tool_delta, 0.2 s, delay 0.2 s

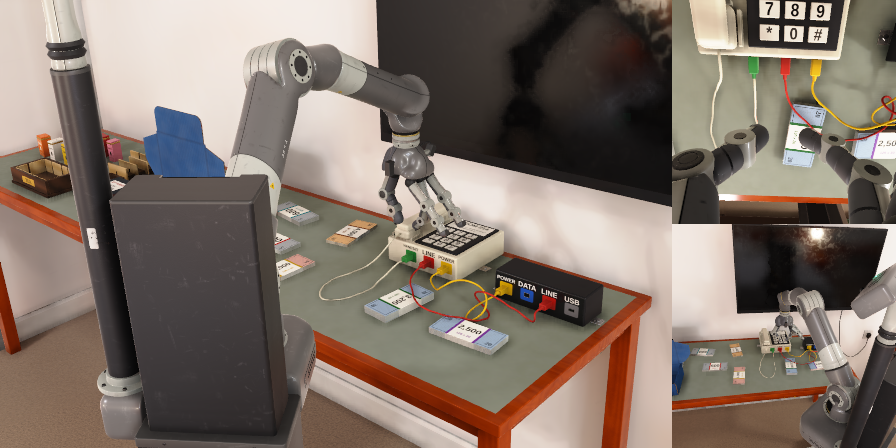R 122 733 1715, 0 100 0, 71 0 -70, 30, tips 0 -28 175, 30 125 157, 0 26 178, -30 125 157. Base. Camera 905, -2 40 92, 100 5 0

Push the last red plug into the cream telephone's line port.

done
